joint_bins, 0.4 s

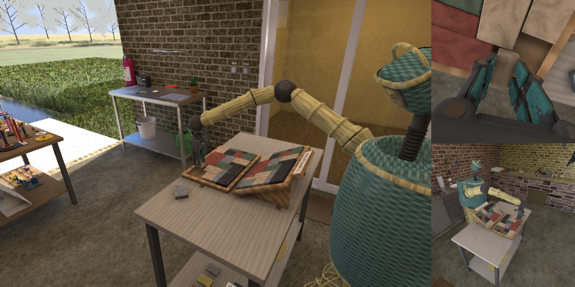R joints 118 16 39 70 -46 -66 29, 923 -135 79, -1 0 -100, -5 100 0, 31. Torso joints 566. Base. Camera 192 806 756, 49 -76 -43, -84 -54 -1

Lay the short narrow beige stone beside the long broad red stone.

126 127 127 123 130 127 130 48 128 128 128 128
